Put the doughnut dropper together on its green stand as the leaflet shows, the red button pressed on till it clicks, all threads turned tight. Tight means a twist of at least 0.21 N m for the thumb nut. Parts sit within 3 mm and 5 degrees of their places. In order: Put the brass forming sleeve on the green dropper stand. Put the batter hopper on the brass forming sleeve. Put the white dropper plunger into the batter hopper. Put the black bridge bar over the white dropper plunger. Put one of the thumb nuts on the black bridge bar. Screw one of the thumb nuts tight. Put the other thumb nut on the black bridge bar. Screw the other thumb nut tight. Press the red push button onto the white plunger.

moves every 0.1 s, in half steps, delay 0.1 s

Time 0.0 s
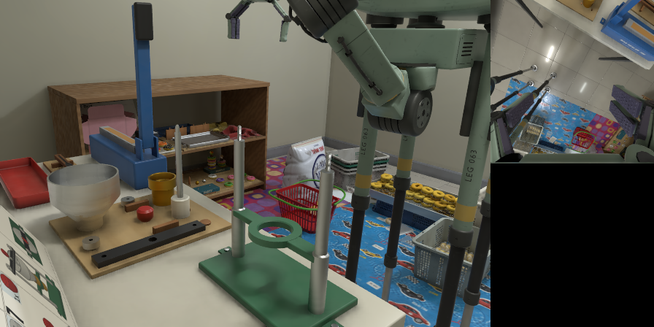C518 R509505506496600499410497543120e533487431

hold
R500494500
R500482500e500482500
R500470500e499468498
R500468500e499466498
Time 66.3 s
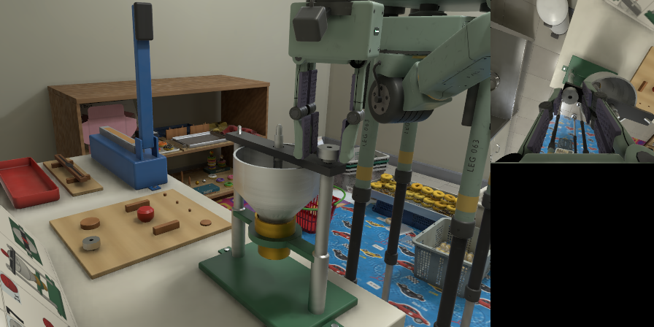C518 R525530360500600500409500542035e604492398

R496500502500390500500e499502498
R498500501500392500500e498504496
R499500503500394500500e500500500
R498500501501390502500e499502498
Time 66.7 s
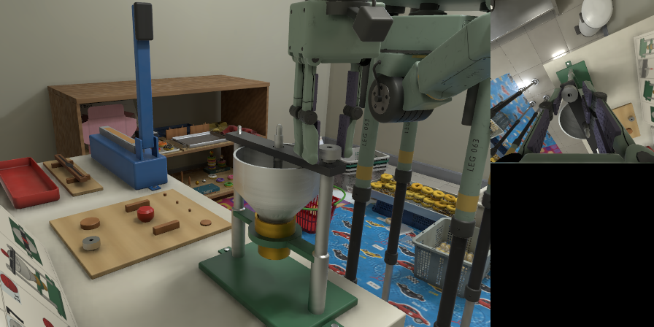C518 R525530360500600500407500464034e604492398

R498500501500390500500e500502500
R500500500500390500500e501506497
R500500500500392500500
R500500500500400500500
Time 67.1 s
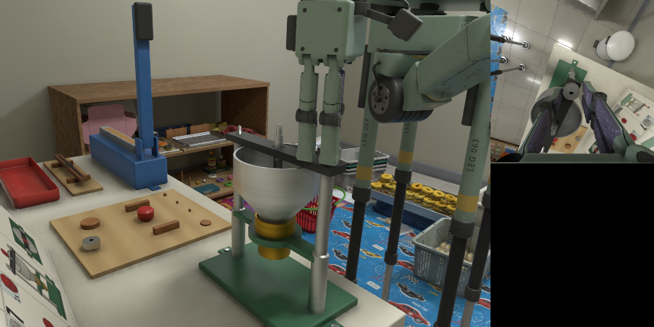C518 R524530360500600500461500408034e603492397

R500500500500436500500
R500500500500474500500
hold
hold
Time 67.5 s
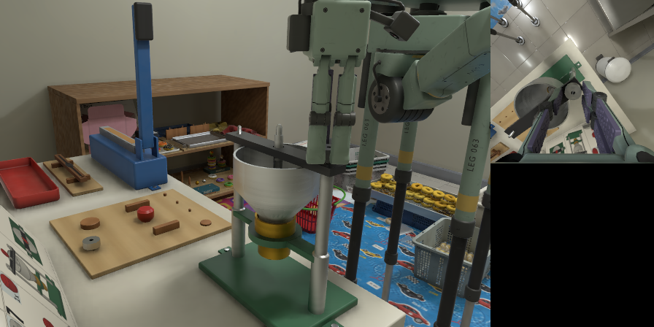C518 R524530360500600500499500400034e603489399

R500500500500528500478
R500500500500560500500
R500502500500586500500e500528485
R500502500500602500500
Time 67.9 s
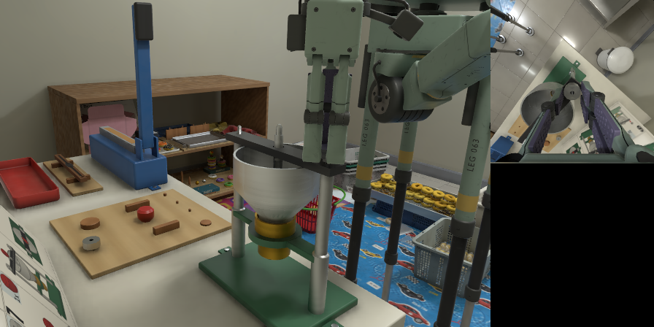C518 R524530360500600500471500404026e603491398

R499502498500612500500
R498502496500606500500
R498502495501580502500
R497502493499554503500
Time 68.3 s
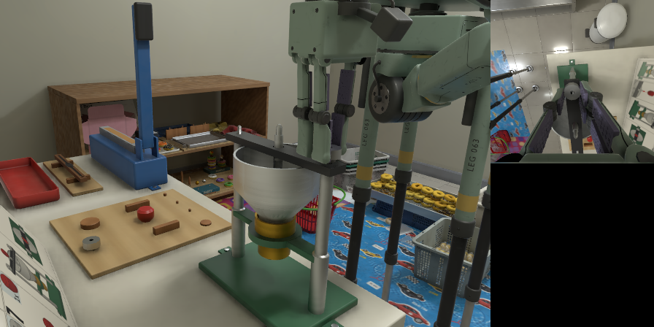C518 R525530361501600500413501452025e603497395

R495502493498540501500
R494502492498538501500
R494500492499538503500
R492500492499536503500
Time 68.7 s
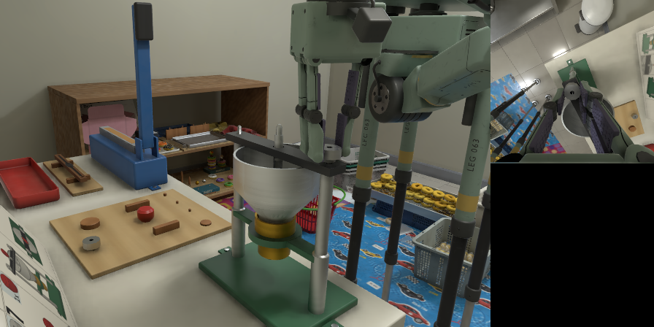C518 R526530361501600501402501480025e603499394

R492500491497536503500
R492500491497538503500
R490500491497538503500
R490500491497536503500
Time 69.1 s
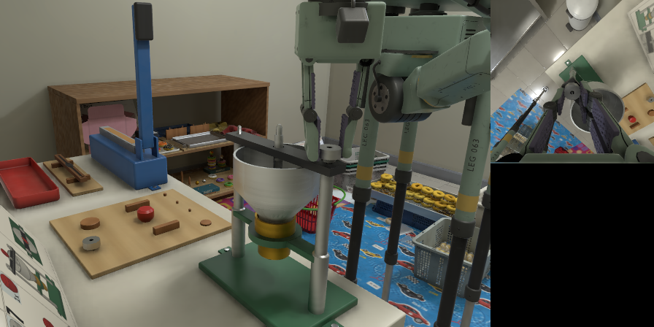C518 R526530361501600502400501508025e603500394

R490500491497538503500
R488500492497538503500
R487500490497538503500
R487500490497538503500
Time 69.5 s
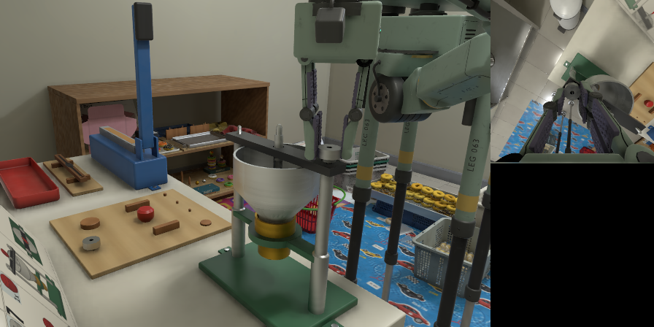C518 R526530361502600502406501535025e603502393

R485500491498536505500e500488504
R486502493496536506500
R486502493496538506500
R484500494498544505500
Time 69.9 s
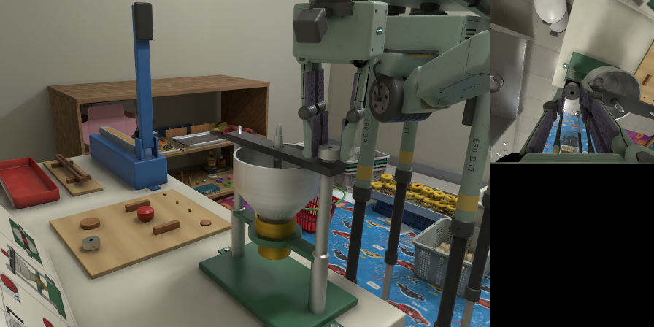C518 R527530361502600501419501558025e603501393

R484500494498568505500
R482500495498596505500e498496501
R482500495499610507500e498496501
R481500497499612507500e497508497
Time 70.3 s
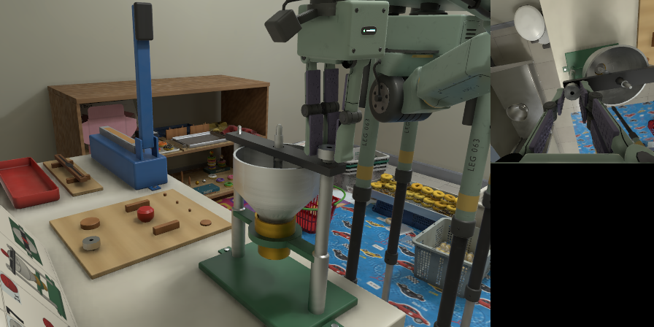C518 R527530360503600501463500593025e603501393

R482500499501612506500e498500501
R481500502501616506500e500500500
R482500504501614506500e496508495
R482500504502616505500e496496500
